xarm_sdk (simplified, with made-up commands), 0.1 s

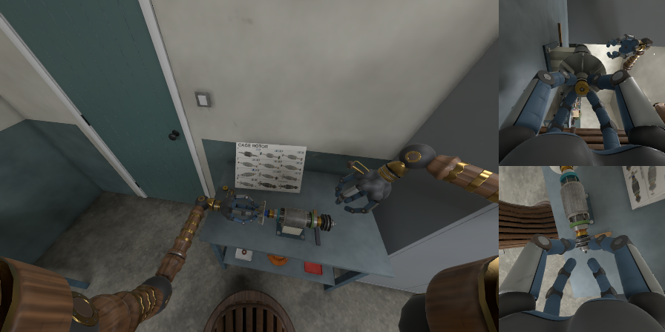R 494 -401 287, 1 42 -91, 34 -85 -40, 42, tips 0 -31 179, 30 0 179, 0 30 179, -31 0 179. L 539 -30 115, -18 -98 0, 72 -13 68, 35, tips 0 27 179, 27 0 178, 0 -27 178, -28 0 178. Base. Head 0 46. Camera 115 -3 896, 69 0 -72, 0 -100 0
right.set_servo_cartesian([493.8, -400.6, 287.3, -156.3, -8.6, 17.9])
right.set_gripper_position(181)
right.move_thumb(0.0, -30.7, 178.9)
right.move_index(30.5, 0.1, 178.8)
right.move_middle(0.1, 30.4, 178.8)
right.move_ring(-30.8, 0.1, 178.8)
left.set_servo_cartesian([539.3, -29.5, 115.5, 90.0, 47.0, -10.2])
left.set_gripper_position(153)
left.move_thumb(0.0, 27.4, 179.0)
left.move_index(27.1, 0.2, 178.4)
left.move_middle(0.0, -27.4, 178.4)
left.move_ring(-27.6, 0.2, 178.4)
base.move(0.0, 0.0, 0.0)
head.move(-0.1, 46.1)

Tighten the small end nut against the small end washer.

right.set_servo_cartesian([493.9, -400.5, 287.2, -156.3, -8.6, 17.9])
right.set_gripper_position(182)
right.move_thumb(0.0, -31.0, 179.5)
right.move_index(30.7, 0.1, 179.2)
right.move_middle(0.1, 30.6, 179.3)
right.move_ring(-31.0, 0.1, 179.3)
left.set_servo_cartesian([539.8, -29.5, 115.6, 90.1, 69.9, -10.1])
left.set_gripper_position(105)
left.move_thumb(0.0, 19.4, 179.0)
left.move_index(20.1, 0.2, 179.4)
left.move_middle(0.0, -20.3, 179.4)
left.move_ring(-20.6, 0.2, 179.4)
base.move(0.0, 0.2, 0.0)
head.move(-0.2, 46.2)
